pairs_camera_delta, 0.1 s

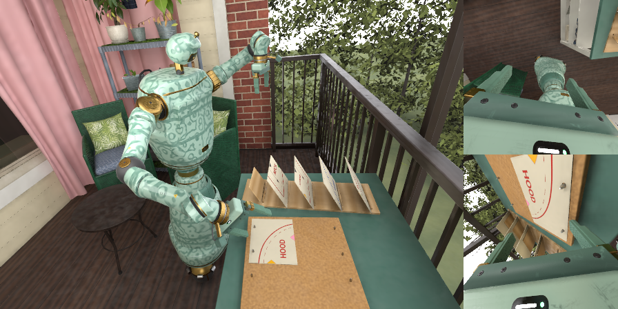R 75 217 792, 82 35 46, -56 69 47, 110. L 150 -333 1246, 10 87 49, -48 47 -74, 110. Base. Camera 654, -10 -87 -49

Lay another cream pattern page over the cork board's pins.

R: position x=-2 y=-16 z=-8 rotation rx=+0.0 ry=+0.0 rz=-0.1 grip=+1 | base forward=+0 left=+0 turn_left=+0.0
